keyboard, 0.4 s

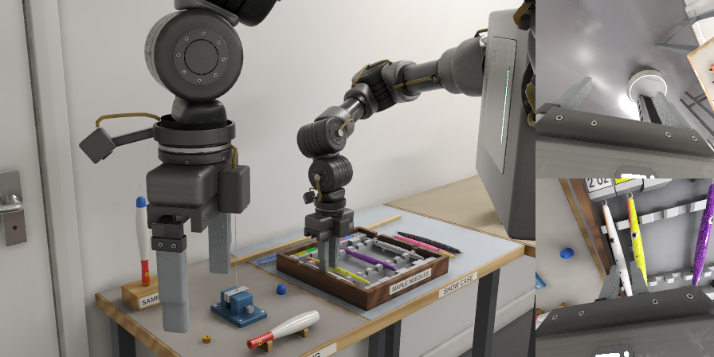R 134 520 1216, 0 100 0, 75 0 66, 20. L -63 234 496, 0 100 0, 22 0 98, 110. Camera 571, 0 26 97, 100 0 0

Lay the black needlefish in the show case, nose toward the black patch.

R> d37 r32 w30 z3
